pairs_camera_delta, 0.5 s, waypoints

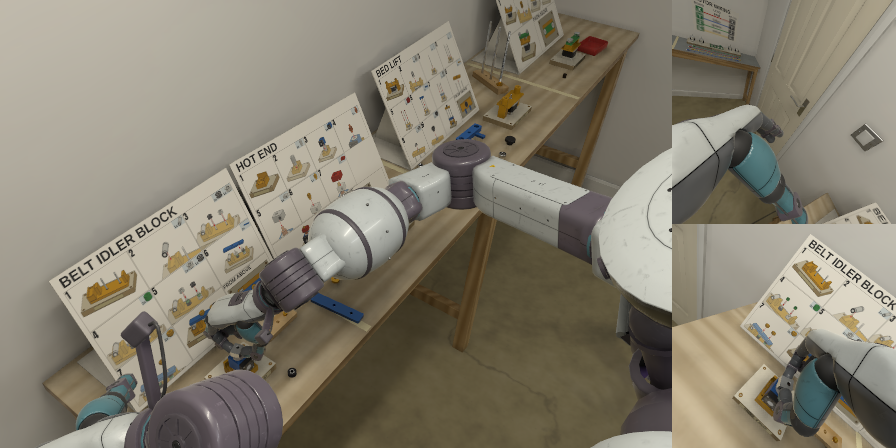R -188 245 1162, 0 77 64, -91 -26 31, 5, tips 24 38 133, 27 71 135, 9 56 78. L -287 221 650, -42 3 91, 74 -56 36, 119, tips 21 14 152, 30 -130 154, 6 -130 154. Base. Camera 1017, 0 -76 -65

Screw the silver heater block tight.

R: position x=+2 y=+0 z=-2 rotation rx=+0.6 ry=+32.4 rz=+27.5 grip=+1 thumb thumb_x=+0 thumb_y=-1 thumb_z=+0 index index_x=+0 index_y=+1 index_z=+0 middle middle_x=+0 middle_y=+0 middle_z=+0 | L: position x=+0 y=+0 z=+0 | base forward=+0 left=+0 turn_left=+0.0
